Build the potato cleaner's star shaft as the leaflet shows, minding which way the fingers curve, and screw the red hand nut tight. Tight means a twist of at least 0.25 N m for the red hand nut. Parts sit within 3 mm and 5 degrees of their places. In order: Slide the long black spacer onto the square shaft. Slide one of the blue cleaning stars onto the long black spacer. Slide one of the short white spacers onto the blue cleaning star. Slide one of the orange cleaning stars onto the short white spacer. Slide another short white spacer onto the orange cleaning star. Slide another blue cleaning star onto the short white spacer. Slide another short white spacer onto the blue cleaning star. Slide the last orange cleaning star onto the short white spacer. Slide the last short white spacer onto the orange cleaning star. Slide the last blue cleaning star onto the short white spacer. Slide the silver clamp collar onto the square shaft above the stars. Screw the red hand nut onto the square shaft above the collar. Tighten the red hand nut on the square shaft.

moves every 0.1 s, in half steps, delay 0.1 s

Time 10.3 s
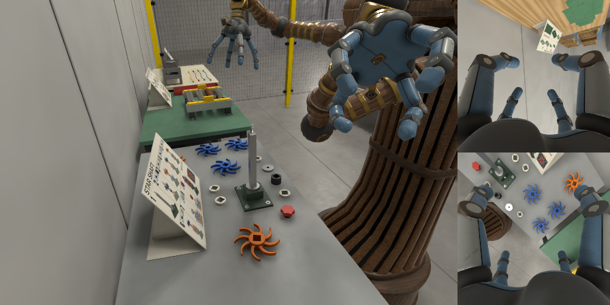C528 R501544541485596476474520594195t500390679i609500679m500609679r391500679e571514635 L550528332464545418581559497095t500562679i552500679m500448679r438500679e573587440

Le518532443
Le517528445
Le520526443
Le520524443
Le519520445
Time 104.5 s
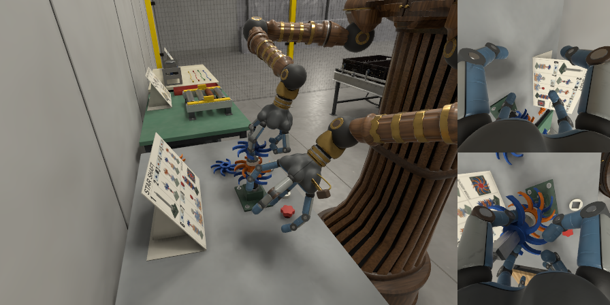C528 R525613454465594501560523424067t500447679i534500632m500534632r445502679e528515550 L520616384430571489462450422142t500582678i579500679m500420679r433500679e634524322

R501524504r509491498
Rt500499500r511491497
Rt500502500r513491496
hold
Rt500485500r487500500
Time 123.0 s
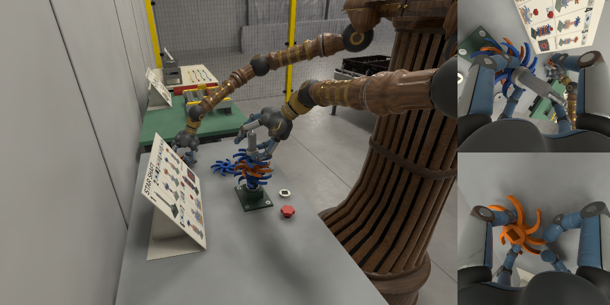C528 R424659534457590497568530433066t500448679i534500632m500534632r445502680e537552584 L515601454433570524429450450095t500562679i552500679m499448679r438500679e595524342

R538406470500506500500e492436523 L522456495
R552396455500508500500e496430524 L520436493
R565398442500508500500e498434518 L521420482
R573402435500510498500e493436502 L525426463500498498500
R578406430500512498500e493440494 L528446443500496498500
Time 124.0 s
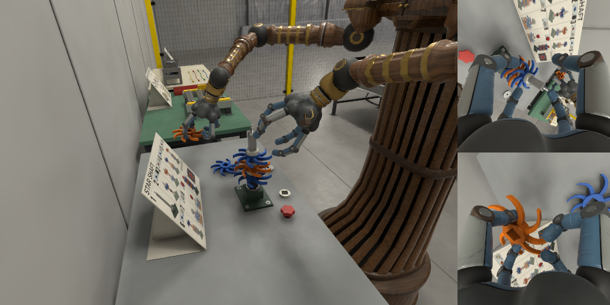C528 R461610502457590506553531421066t500448679i534500632m500534632r446502680e535517588 L530590423431571518434450443095t500562679i552500679m499447679r438500679e630511324

R581420419500514498500e485454443 L542578401500486500500
R584424417500514498500e484460437 L543584405499486498500
R584426415500512498500e485462426 L546588410499486498500
R583430413500512498500e486464421 L549590415498488500500
R585434411500514498500e488466413 L550590419500488500500
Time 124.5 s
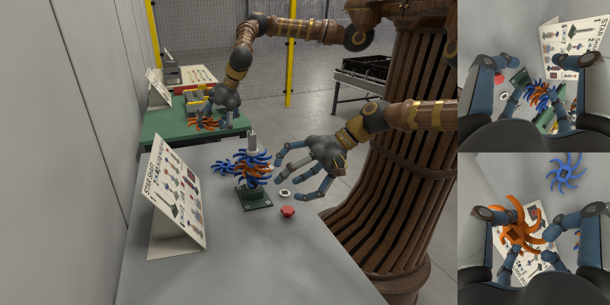C528 R482590479458590511542531415066t500448679i534500632m500534632r446502680e532505572 L542613396430571509441451436095t500562679i552500679m499447679r438500679e658528318

R587438410500514498500e489472407 L550582430500490500500
R588446408500512498500e493478402 L547572443498494500500
R588458406500510498500e497482394 L536554459499496498500
R589468404500510498500e500490389 L526536475
R585480411500510498500e503498394 L515516489
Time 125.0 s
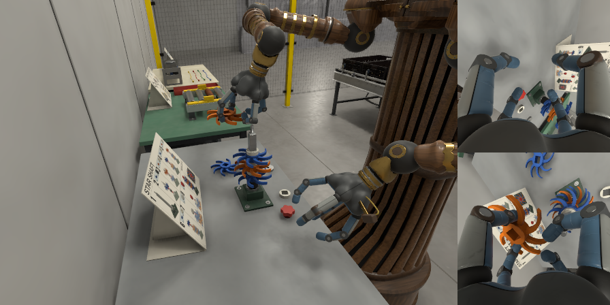C528 R506577454460590516533530410066t500448679i534500632m500534632r446502680e531498546 L552631382430571506445451433095t500562679i552500679m499447679r438500679e677539319

R576494424500506500500e505504409
R556502446500504500500
R539506466
R520504486
R507498498
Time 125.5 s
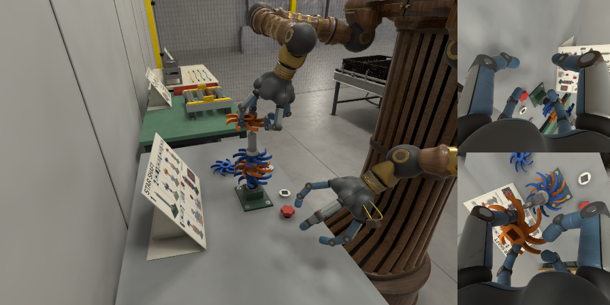C528 R519578440461590518529531409066t500448679i534500632m500534632r446502680e532500530 L553631381430572505444451433095t500562679i552500679m499447679r438500679e677538319

R501496502
hold
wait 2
R501498504 L500498502
R501498506 L499498504
hold
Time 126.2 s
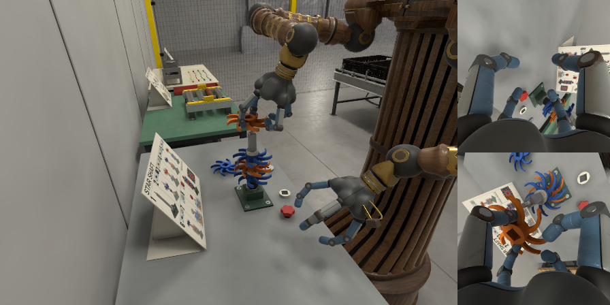C528 R519578440461590518529530409066t500448679i534500632m500534632r446502680e532500530 L553631381430572505444451433095t500562679i552500679m499447679r438500679e677538319

hold
hold
R511496523498502500500
R519494542497504497500
R521498550493504494500e495500548
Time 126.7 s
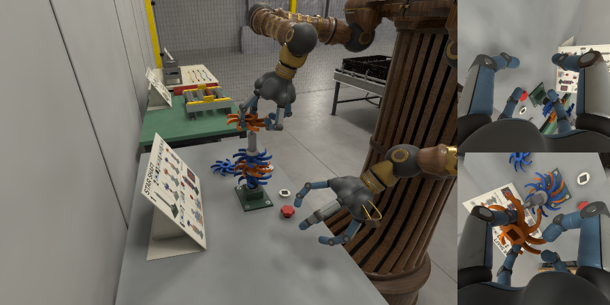C528 R520577443462591517529530409066t500448679i534500632m500534632r446502680e531500535 L553631381430572505444451433095t500562679i552500679m499447679r438500679e677539319

R518506545492506492500
R511518529494506492500
R505528512496504493500
R502532500
R501530502
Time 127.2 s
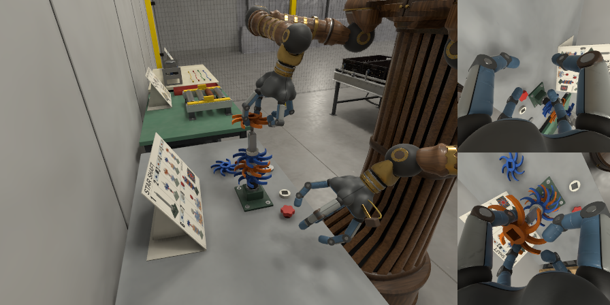C528 R524582450468594513527522406066t500448679i534500632m500534632r446502680e530504543 L553631381430572505444451433095t500562679i552500679m499447679r438500679e677539319

R503528503
R503526503e498514493
R501522502e499508498
R501520502
R501524502
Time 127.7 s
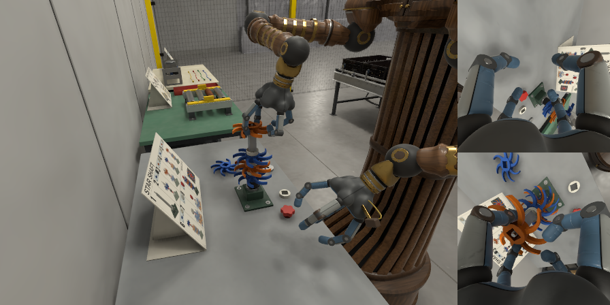C528 R524590450468594513527522406066t500448679i534500632m500534632r446502680e529508543 L553631381430572505444451433095t500562679i552500679m499447679r438500679e677539319

R501530502
R503546503
R501560502e496536491
R501558502e497530495
R503544503
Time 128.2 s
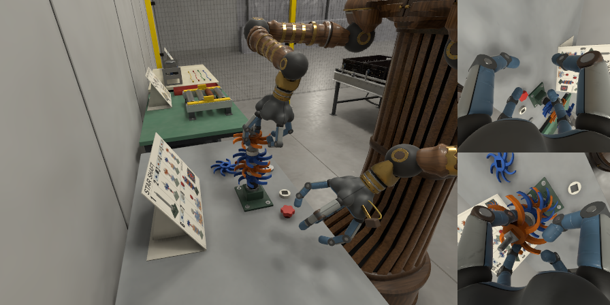C528 R524603450469594514526523406066t500448679i534500632m500534632r446501680e528515541 L553631381430572505444451433095t500562679i552500679m499447679r438500679e677539319

R503522503
hold
Rt500499500r502498499
Rr504497498
Rt500484500r489498499
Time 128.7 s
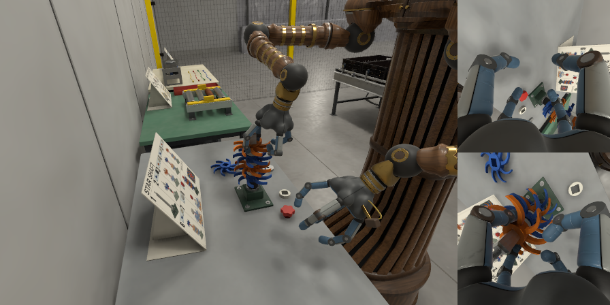C528 R524607450468594514527523406068t500447679i534500632m500534632r445501679e528517541 L553631381430572505444451433095t500562679i552500679m499447679r438500679e677539319

Rt500478500r487498500
Rt500478499r484499501
Rt500479497r483499501
Rt500489498r483499500
Rt500504500r483499500
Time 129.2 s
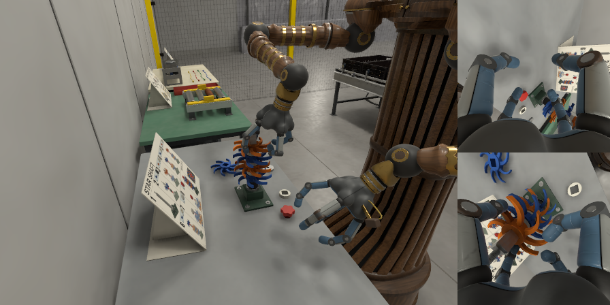C528 R524607450468594513527522406099t500416677i534500632m500534632r435502679e528517541 L553631381430572505444451433095t500562679i552500679m499447679r438500679e677539319

R495498503t500514502r484498500
Rt500514502
Rt500509501r486497501
Rt500508500r487497501
Rt500509500
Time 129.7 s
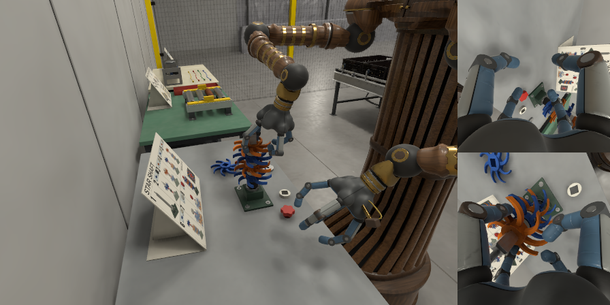C528 R525607450468594513527522406082t500433679i534500632m500534632r434502679e528517541 L553631381430572505444451433095t500562679i552500679m499447679r438500679e677539319

Rt500508500r487496501
Rt500503500
R495496503t500497500 L501500506
R500482500t500491500 L501504523
R502464499 L501508548500498500500
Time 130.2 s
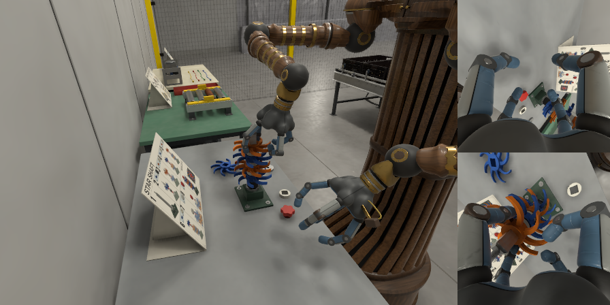C528 R525606450468594513527522406079t500435679i534500632m500534632r433501680e528516541 L553632383430572505444451433095t500562679i552500679m499447679r438500679e676540319

R502446500500496500500t500497500r501500499 L500514576500496502500
R498434510500490502500r508502499e503460515 L499518598500496502500
R486424523500478502500r508502499e504448542 L501520617500494500500
R474426541500468502500t500501500r502500499e506452567 L504522629498492500500
R459448568500458502500e511468601 L505520633498492500500
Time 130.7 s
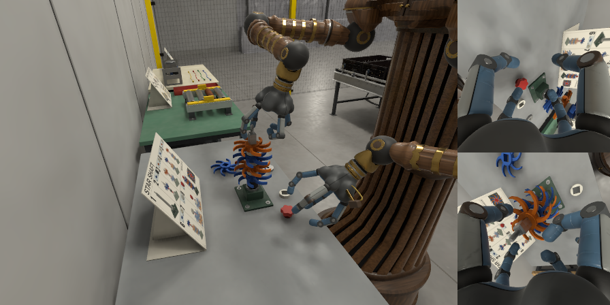C528 R521589454465593508541523412082t500432679i534500632m500534632r434501679e529505550 L553637410430571502448451430095t500562679i552500679m499447679r438500679e662568326

R450474589501450504500r499499500e515482627 L507516633500492500500e417630573
R447508602501444504500e523504645 L511516632500492500500e419624588
R450532607501440504500e533520654 L514512629498492501500e423616599
R454552606499436504500e544532652 L517508617498492501500e433600599
R461564604499436504500e554542645 L517504599500494500500e447580590
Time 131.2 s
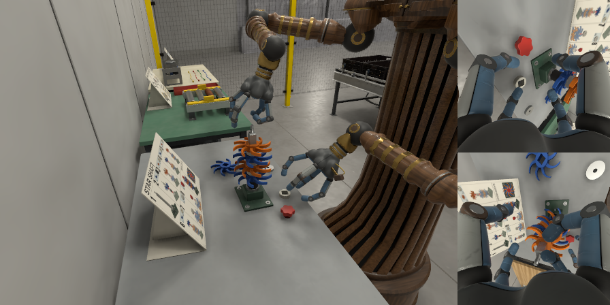C528 R507592480463592489580526446082t500433679i534500632m500534632r432500679e537506590 L556641444430571497453450427095t500562679i552500679m499447679r438500679e642599350

R467578603501438506500e559548631 L515502574e465556570
R470590600499444506500e561550615 L511500548500498500500e478538548
R476598593499458504500 L507500524e490518526
R481604588500472502500
R485612579
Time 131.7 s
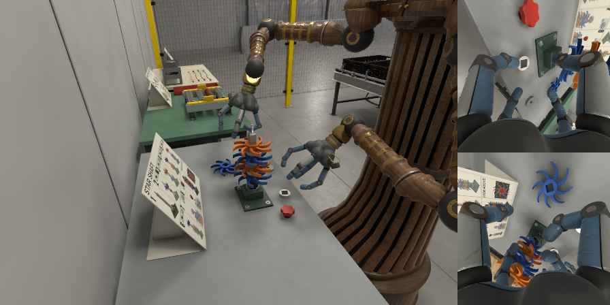C528 R500614503468591474595529485082t500433679i534500632m500534632r433500679e550516615 L558641456430571495455450426095t500562679i552500679m499447679r438500679e637608361

R489614571500498500500
R492608560
R493596546
R495574530 L502498499
R498550518
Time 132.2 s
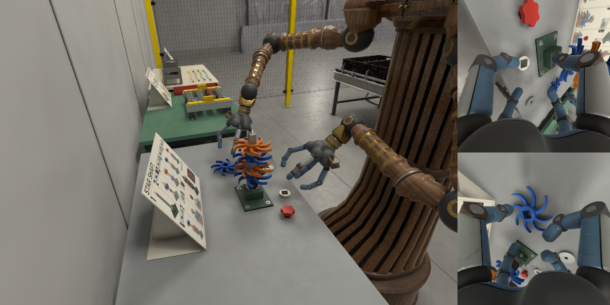C528 R497645520469591472595529488082t500433679i534500632m500534632r433500679e559536625 L558641456430571495454450426095t500562679i552500679m499447679r438500679e637608361

R500524508
hold
hold
hold
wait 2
R501496496
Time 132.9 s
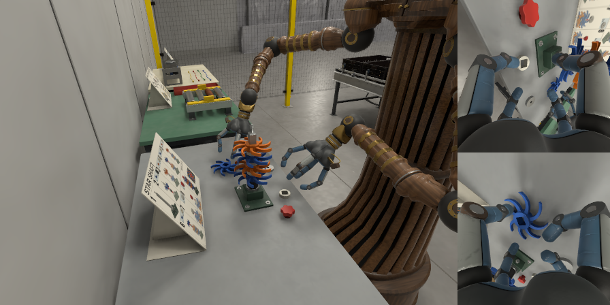C528 R496648522469591473595529488082t500433679i534500632m500534632r433500679e560538625 L558641456430571495454450426095t500562679i552500679m499447679r438500679e637608361

R501496494 L501500496
R503498497
L502498499
hold
L500502500
L488512499
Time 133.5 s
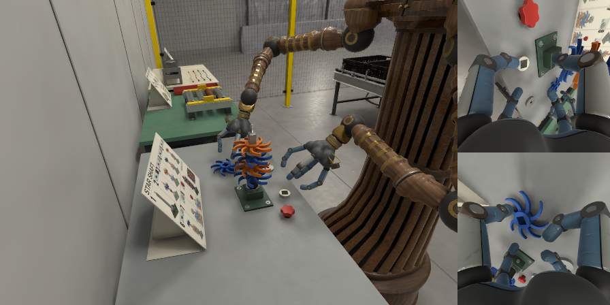C528 R496648521469591473595529488082t500433679i534500632m500534632r433500679e559538625 L558641455430571495454451426095t500562679i552500679m499447679r438500679e637608360

L474524496
L466534494
L462538495
L466534496e499504506
L472528497e499506506
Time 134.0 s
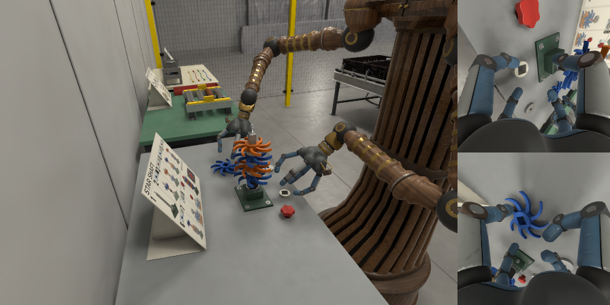C528 R496648521469591473595529488082t500433679i534500632m500534632r433500679e559538625 L549650455430571495455450426095t500562679i552500679m499447679r438500679e635608362

L478524497e497502505
L482518498e497500503
L492510498
hold
L502498499
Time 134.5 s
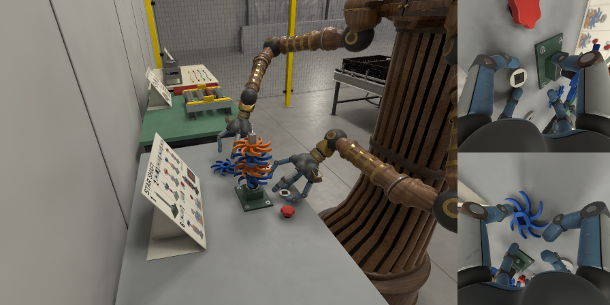C528 R496648521469591473595529488082t500433679i534500632m500534632r433500679e559538625 L544655454430571495454451426095t500562679i552500679m499447679r438500679e635609362

hold
Li490500500m501510501
Li491500501m501509501
Li490500500m500510500
Li491500499m500509499
Li489500498m500512498
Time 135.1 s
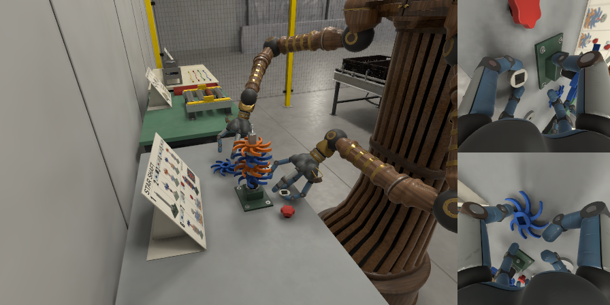C528 R496648521469591473595529488082t500433679i534500632m500534632r433500679e559538625 L544655454430571495454450426086t500562679i543501680m499456680r438500679e635609362

Li488498498m502512498
Li488496497m504512497
Li486492496m508513496
Li486488495m511514495
Li486488494m512515494
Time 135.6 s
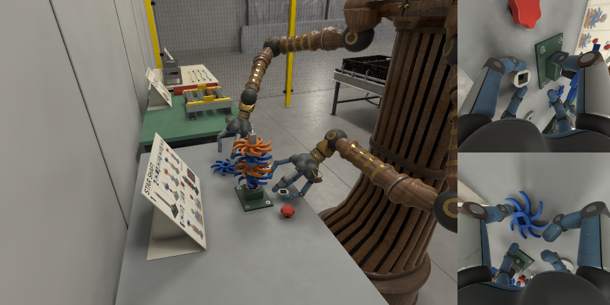C528 R496648521469591473595529488082t500433679i534500632m500534632r433500679e559538625 L544655454430571495454450426081t500562679i538504680m496461680r438500679e635609362

hold
hold
L504486499500502500500
L509474498498504500500
L523474497496514499500
L538480497492526498500
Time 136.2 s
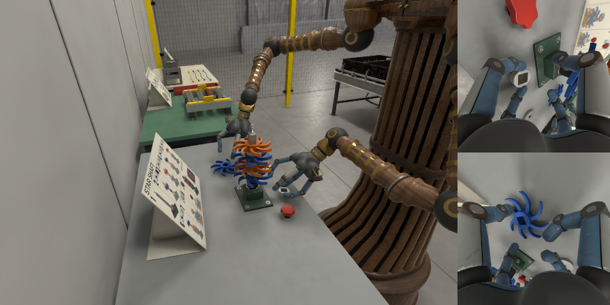C528 R496648521469591473595529488082t500433679i534500632m500534632r433500679e559538625 L545651454430572497452450428081t500562679i538503680m497461680r438500679e634606359

L548476495487538495500
L551466494482548489500e468416435
L544456496479554487500e452398435
L535448498477558484500e436380439
L525446498478558482500e442382451
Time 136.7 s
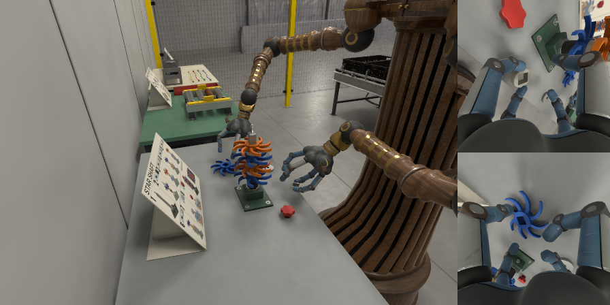C528 R496648521469591473595529488082t500433679i534500632m500534632r433500679e559538625 L557644454436576511428446457081t500562679i538503680m497461680r438500679e628588346

L515444497480558481500e455396465
L509440498481558477500e461412474
L504438499483558475500e449394482
L498436501485558476500e432368492
L491436502485556476500e427360505
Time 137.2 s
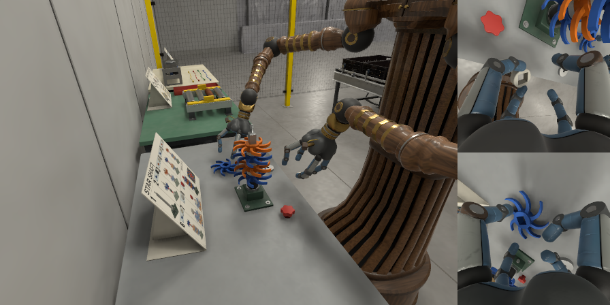C528 R496648521469591473595529488082t500433679i534500632m500534632r433500679e559538625 L562628454465590524410460518081t500562679i538503680m497461680r438500679e610552336

L485434503488552474500
L479430503492550473500
L470418503498548473500e461454524
L463404501505546472500e470492524
L451392500518528484500e492496506
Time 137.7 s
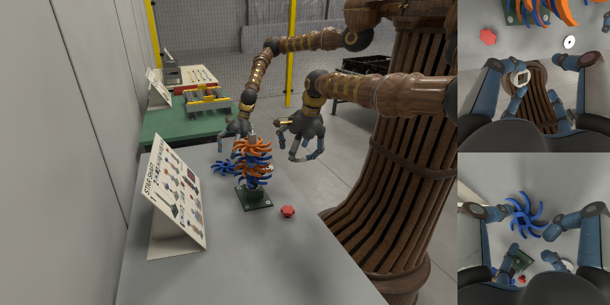C528 R496648521469591473595529488082t500433679i534500632m500534632r433500679e559538625 L557609454499597525423483561081t500562679i538503680m497461680r438500679e597531341

L436384499532502497500e523502483
L429390495541480508500e549528467
L427400495548466516500e562552464
L425414494546464515500e556562470
L427426495542466514500e543558482
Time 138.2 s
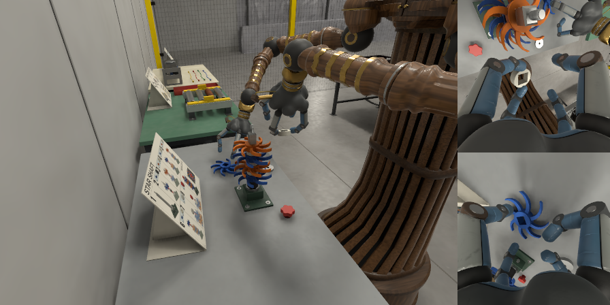C528 R496648521469591473595529488082t500433679i534500632m500534632r433500679e559538625 L539580455492584554420462546081t500562679i538503680m497461680r438500679e608537334

L437442497530476511500e520538494
L453460499519486507500
L473478500
hold
hold
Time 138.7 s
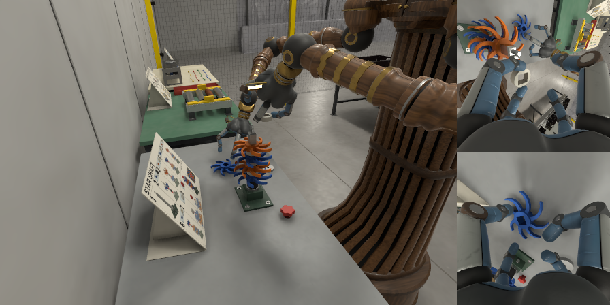C528 R496648521469591473595529488082t500433679i534500632m500534632r433500679e559538625 L525569455479571567417451526081t500562679i538503680m497461680r438500679e610542334

L502498499501498502500
hold
hold
L481500504
L459500509498498500500
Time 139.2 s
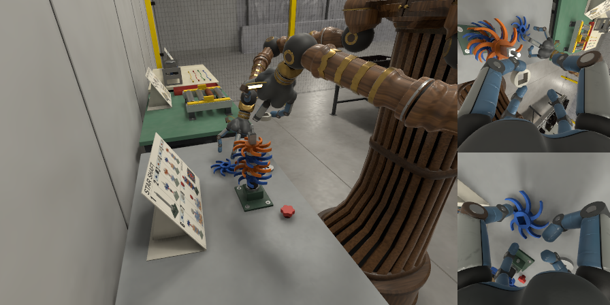C528 R496648521469591473595529488082t500433679i534500632m500534632r433500679e559538625 L525569455477571567417450525081t500562679i538503680m497461680r438500679e609543334

L450506511497496497500e457488525
L455512508497496497500e461488524
L474520504496496499500e475498517
L493528502498496500500e492508506
L502532500498496500500
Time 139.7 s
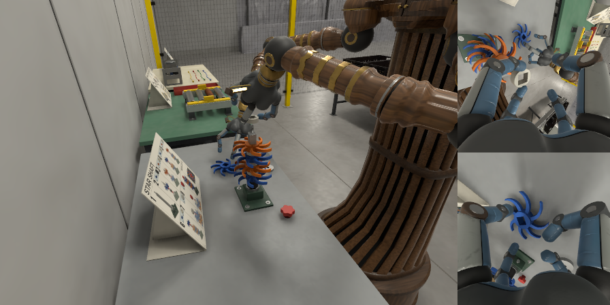C528 R496648521469591473595529488082t500433679i534500632m500534632r433500679e559538625 L514573457477573564415453524081t500562679i538503680m497461680r438500679e602541339

L502532499
L502530499
R500502498 L502528499
R496522491 L504524499
R491542486500498502500 L502522499
